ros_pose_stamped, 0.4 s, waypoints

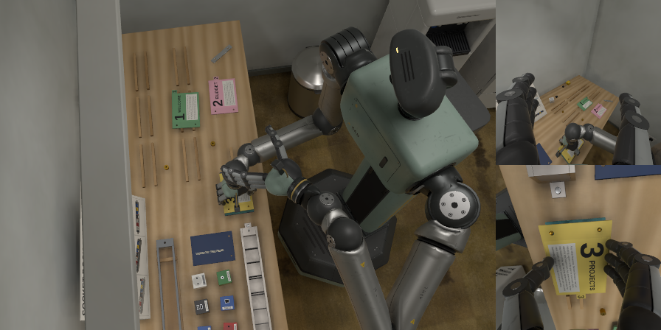R 438 -180 59, 1 1 -100, 94 -34 0, 80, tips 0 -48 145, 23 49 147, 0 49 147, -23 49 147. L 423 -107 622, 31 -92 -24, -94 -33 4, 126, tips 0 76 145, 23 -74 147, 0 -74 147, -23 -74 147. Base. Camera 626 278 1758, -15 -30 -94, -88 47 -1
right_pose: {position: {x: 0.4385, y: -0.1799, z: 0.0590}, orientation: {x: -0.817, y: -0.576, z: -0.006, w: 0.003}}
right_gripper: {position: 0.0796}
right_thumb: {thumb_x: 0.0000, thumb_y: -0.0480, thumb_z: 0.1451}
right_index: {index_x: 0.0230, index_y: 0.0494, index_z: 0.1468}
right_middle: {middle_x: 0.0000, middle_y: 0.0493, middle_z: 0.1466}
right_ring: {ring_x: -0.0230, ring_y: 0.0492, ring_z: 0.1467}
left_pose: {position: {x: 0.4230, y: -0.1068, z: 0.6223}, orientation: {x: 0.650, y: -0.445, z: 0.493, w: 0.370}}
left_gripper: {position: 0.1261}
left_thumb: {thumb_x: 0.0000, thumb_y: 0.0757, thumb_z: 0.1449}
left_index: {index_x: 0.0230, index_y: -0.0741, index_z: 0.1465}
left_middle: {middle_x: 0.0000, middle_y: -0.0741, middle_z: 0.1465}
left_ring: {ring_x: -0.0230, ring_y: -0.0741, ring_z: 0.1465}
base: {forward: 0.0000, left: 0.0000, turn_left: 0.000}

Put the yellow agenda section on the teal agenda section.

right_pose: {position: {x: 0.4385, y: -0.1792, z: 0.0555}, orientation: {x: -0.817, y: -0.576, z: -0.005, w: 0.003}}
right_gripper: {position: 0.0566}
right_thumb: {thumb_x: 0.0000, thumb_y: -0.0330, thumb_z: 0.1441}
right_index: {index_x: 0.0230, index_y: 0.0425, index_z: 0.1468}
right_middle: {middle_x: 0.0000, middle_y: 0.0414, middle_z: 0.1466}
right_ring: {ring_x: -0.0230, ring_y: 0.0422, ring_z: 0.1467}
left_pose: {position: {x: 0.4232, y: -0.1070, z: 0.6223}, orientation: {x: 0.650, y: -0.445, z: 0.493, w: 0.370}}
base: {forward: 0.0000, left: -0.0001, turn_left: 0.000}
